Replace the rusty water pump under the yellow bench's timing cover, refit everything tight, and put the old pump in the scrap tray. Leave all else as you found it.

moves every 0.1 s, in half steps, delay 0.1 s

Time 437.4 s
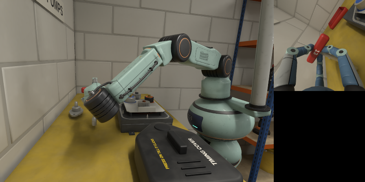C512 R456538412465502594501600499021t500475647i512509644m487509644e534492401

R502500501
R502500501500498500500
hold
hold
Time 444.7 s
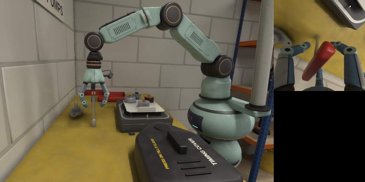C512 R457553411500600500531500405057t500463647i532518647m469518646e532454435

R499526509
R499518509
R498508506
hold
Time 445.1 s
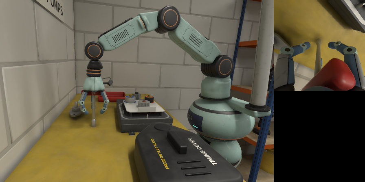C512 R456558412500600500531500405057t500463647i532518647m469518646e530456435

hold
Rt500506500i495497500m504497500
Rt500512500i490494500m509494500
Rt500512500i489494500m510494501
Rt500512500i489494500m510495500
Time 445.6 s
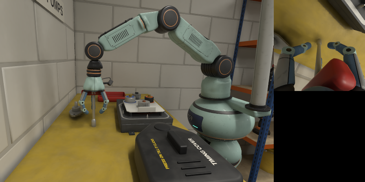C512 R456558413500600500531500405043t500471647i526515647m474515646e530456435

Rt500512500i489494500m510494500
Rt500512500i489494500m511494500
Rt500508500i491495500m510494500
Rt500505500m505497500
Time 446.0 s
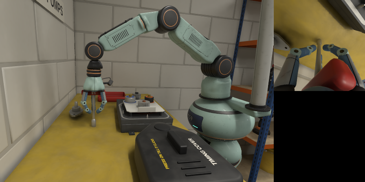C512 R456558413500600500531500405016t500485647i514508647m485508647e530456435

Rt500501499i498499499m501499499
Rt500505498i495497497m504498497
Rt500509495i490494493m510494493
Rt500513493i486492491m514492491
Rt500512494
Ri488493492m512493493
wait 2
R500480500500516500500t500516491i482489488m518489488
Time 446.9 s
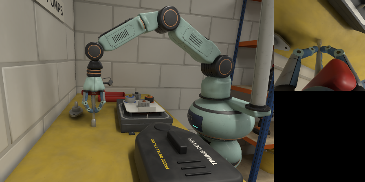C512 R456558413500600500531500405007t500488646i509505645m490506645e530456435

R500454500500536500500t500518490i480488486m520488486
R500418500500558500500t500518489i480488485
R500392500498576499500
R501378498498586499500
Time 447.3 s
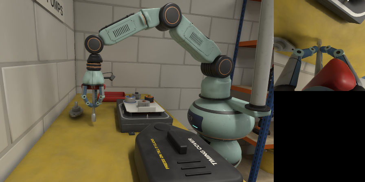C512 R456545413500600500498500400006t500488646i508505645m490506645e534449436

R500378500500588500500m520487485
R500376500501590498500
R507378505499594497500
R529402518498598499500
